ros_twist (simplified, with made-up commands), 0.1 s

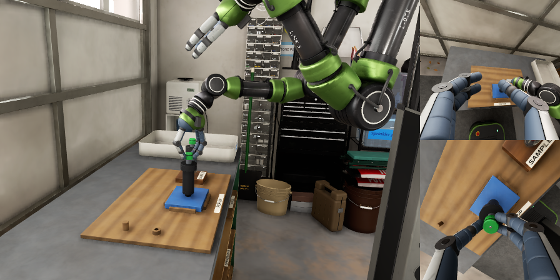R 597 4 979, 7 3 -100, -74 -67 -7, 18, tips 0 -18 145, 12 17 146, -12 17 146. L 531 231 1313, 70 -21 -68, -11 -98 19, 28, tips 0 23 145, 12 -22 146, -12 -22 147. Base. Camera 381 1000 1295, 14 -96 -25, -99 -15 3

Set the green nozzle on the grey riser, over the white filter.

right_twist: {linear: {x: -0.002, y: 0.002, z: 0.011}, angular: {x: 0.00, y: -0.02, z: 0.39}}
right_gripper: {position: 0.022}
right_thumb: {thumb_x: 0.000, thumb_y: -0.024, thumb_z: 0.003}
right_index: {index_x: 0.000, index_y: 0.023, index_z: 0.002}
right_middle: {middle_x: 0.000, middle_y: 0.023, middle_z: 0.001}
left_twist: {linear: {x: 0.000, y: 0.000, z: 0.000}, angular: {x: 0.00, y: 0.00, z: 0.00}}
left_gripper: {position: 0.029}
left_thumb: {thumb_x: 0.000, thumb_y: 0.000, thumb_z: 0.000}
left_index: {index_x: 0.000, index_y: 0.000, index_z: 0.000}
left_middle: {middle_x: 0.000, middle_y: 0.000, middle_z: 0.000}
cmd_vel: {linear: {x: 0.000, y: 0.000}, angular: {z: 0.00}}
